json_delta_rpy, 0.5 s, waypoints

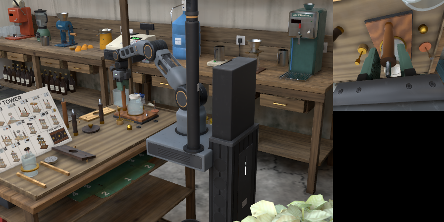R 631 -156 178, 1 1 -100, -2 -100 -1, 34. Base. Camera -904 1451 833, 57 -75 -34, -80 -60 -4

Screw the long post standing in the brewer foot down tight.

{"arm": {"position": {"x": -0.1, "y": 0.0, "z": -0.7}, "rotation": {"roll": -0.5, "pitch": -0.1, "yaw": 53.6}, "grip": 0.35}}
